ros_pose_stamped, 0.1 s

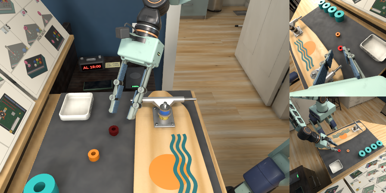R 516 -267 78, 46 46 -76, 71 -70 0, 39. Base. Camera 603 149 466, -25 -73 -64, -95 32 0
pose: {position: {x: 0.5157, y: -0.2673, z: 0.0776}, orientation: {x: -0.865, y: -0.362, z: -0.321, w: 0.132}}
gripper: {position: 0.0395}
base: {forward: 0.0000, left: 0.0000, turn_left: 0.000}

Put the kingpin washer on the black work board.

pose: {position: {x: 0.4921, y: -0.2598, z: 0.1116}, orientation: {x: -0.870, y: -0.411, z: -0.248, w: 0.111}}
base: {forward: 0.0000, left: 0.0001, turn_left: 0.000}
